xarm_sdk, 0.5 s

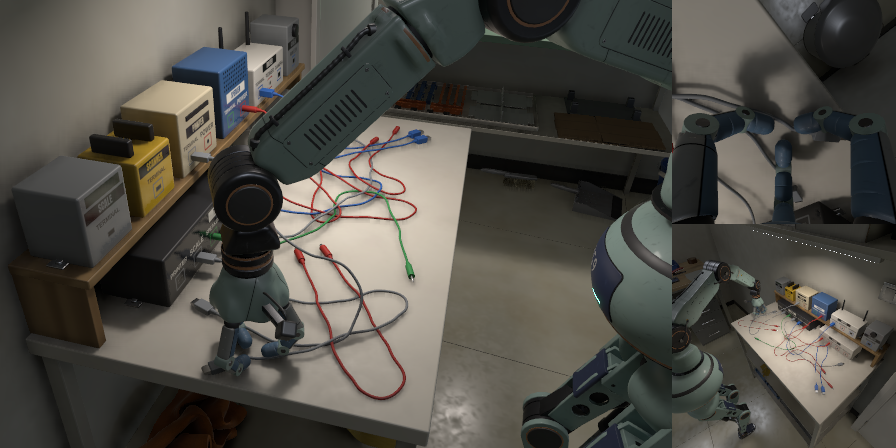R 546 298 3, 0 0 -100, 95 32 0, 23, tips 0 -19 133, 17 10 133, -17 9 133. Base. Camera 324 812 565, 19 -82 -54, -97 -25 4
arm.set_servo_cartesian([546.0, 297.8, 2.9, 180.0, 0.2, 108.6])
arm.set_gripper_position(136)
arm.move_thumb(0.0, -19.1, 132.5)
arm.move_index(16.9, 9.7, 132.8)
arm.move_middle(-17.1, 9.3, 132.5)
base.move(0.0, 0.0, 0.0)

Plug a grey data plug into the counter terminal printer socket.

arm.set_servo_cartesian([546.1, 297.8, 31.1, 180.0, 0.2, 108.6])
arm.move_index(17.6, 10.3, 132.6)
arm.move_middle(-17.0, 9.2, 132.6)
